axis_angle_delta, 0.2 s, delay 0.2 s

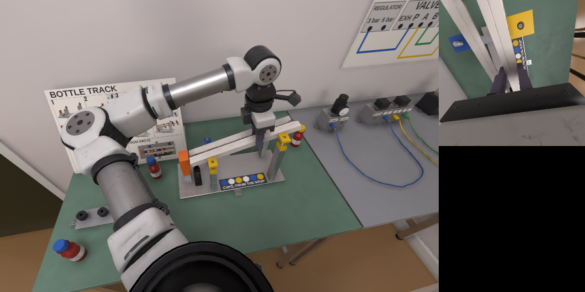R 618 -212 202, -1 -11 -99, -100 2 0, 24. Base. Camera 247 -17 625, 64 -14 -75, -21 -98 0

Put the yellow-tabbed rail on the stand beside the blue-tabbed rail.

position: 0.0 0.0 -0.8; rotation: 0.98 -0.19 0.07 0.1; gripper: 0.0
base: 0.0 0.0 0.0
